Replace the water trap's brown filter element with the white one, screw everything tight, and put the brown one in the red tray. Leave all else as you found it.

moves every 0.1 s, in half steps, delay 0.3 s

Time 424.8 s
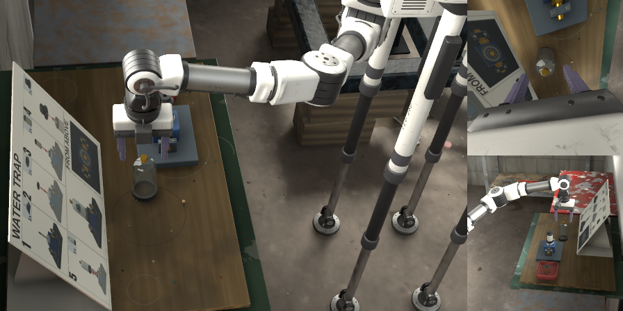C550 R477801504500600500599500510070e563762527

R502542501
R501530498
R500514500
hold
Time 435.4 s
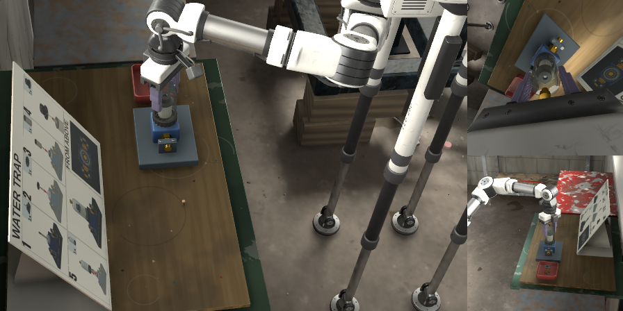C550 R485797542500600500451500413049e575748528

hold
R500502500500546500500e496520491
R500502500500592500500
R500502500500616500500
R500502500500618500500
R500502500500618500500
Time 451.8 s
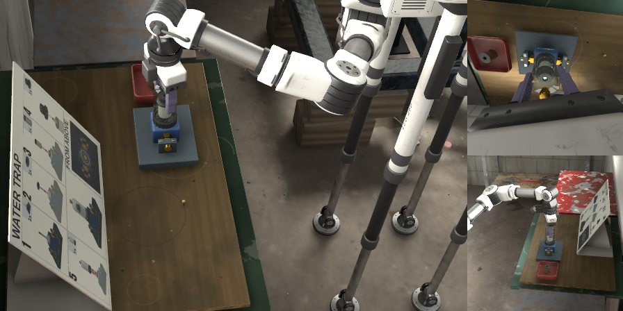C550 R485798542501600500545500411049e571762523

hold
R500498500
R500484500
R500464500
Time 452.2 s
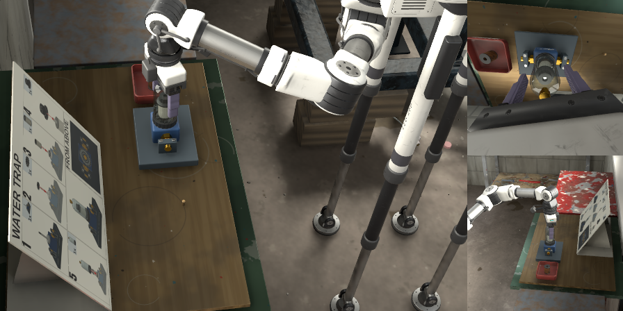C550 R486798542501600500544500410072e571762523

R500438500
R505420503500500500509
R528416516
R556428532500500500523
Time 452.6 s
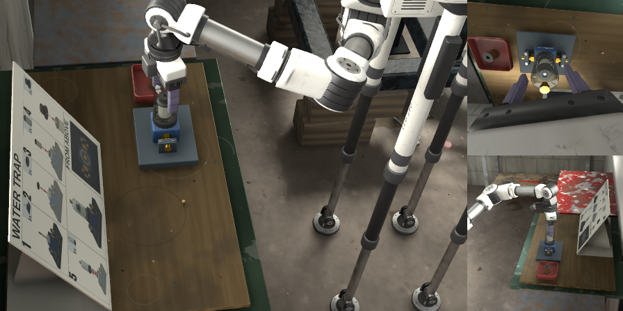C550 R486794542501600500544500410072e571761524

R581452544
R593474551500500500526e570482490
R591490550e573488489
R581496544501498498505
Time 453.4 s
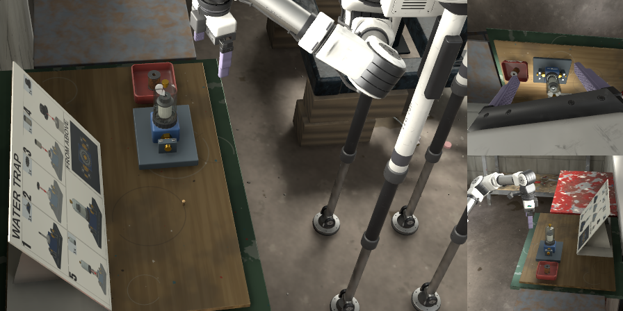C550 R510776555500600499545499411110e587750524

hold
hold
hold
hold
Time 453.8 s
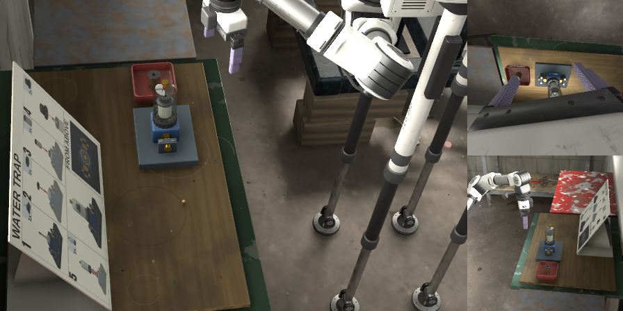C550 R514776558501600500545500411110e591750524

hold
hold
hold
hold
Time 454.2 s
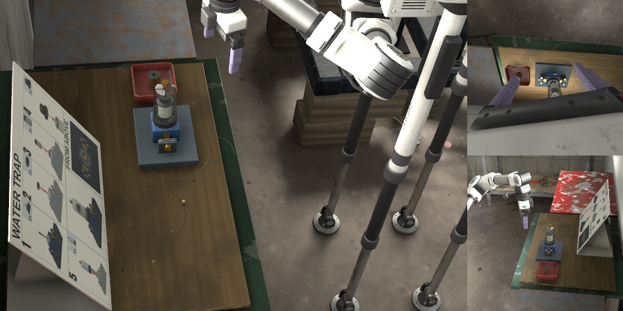C550 R514776558501600500545500411110e591750524

hold
hold
hold
hold
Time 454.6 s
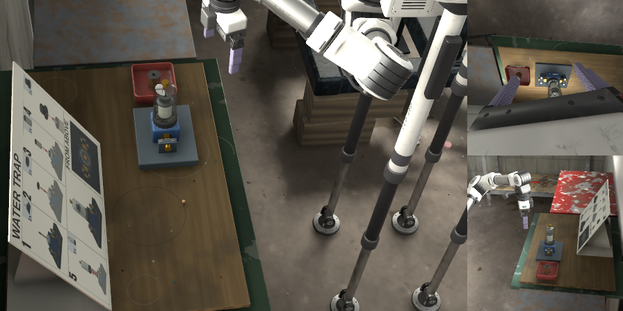C550 R514776558501600500545500411110e591750524

done
